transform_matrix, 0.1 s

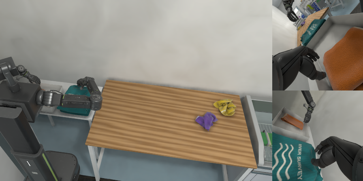R 474 -260 224, 12 17 -98, 56 80 21, 22, tips 13 22 104, 18 57 105, 3 57 105, -10 57 102, -24 59 92. L 548 225 104, 10 -3 -99, 9 100 -2, 46, tips 13 -10 105, 18 -69 105, 4 -69 105, -10 -69 103, -23 -70 92. Base. Camera -861 -888 1651, 69 7 -72, 13 -99 3
right matrix: -0.818 0.564 0.119 0.474 0.576 0.799 0.172 -0.260 0.002 0.209 -0.978 0.224; gripper: 0.022; thumb: 0.013 0.022 0.104; index: 0.018 0.057 0.105; middle: 0.003 0.057 0.105; ring: -0.010 0.057 0.102; little: -0.024 0.059 0.092
left matrix: -0.990 0.095 0.103 0.548 0.092 0.995 -0.028 0.225 -0.105 -0.018 -0.994 0.104; gripper: 0.046; thumb: 0.013 -0.010 0.105; index: 0.018 -0.069 0.105; middle: 0.004 -0.069 0.105; ring: -0.010 -0.069 0.103; little: -0.023 -0.070 0.092
base: 0.000 0.000 0.000

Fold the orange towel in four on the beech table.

right matrix: -0.817 0.564 0.117 0.474 0.576 0.799 0.171 -0.260 0.003 0.208 -0.978 0.224; gripper: 0.023; middle: 0.003 0.058 0.105; little: -0.024 0.060 0.092
left matrix: -0.990 0.095 0.103 0.553 0.093 0.995 -0.028 0.225 -0.105 -0.018 -0.994 0.083; gripper: 0.045; index: 0.018 -0.068 0.106; middle: 0.004 -0.069 0.106
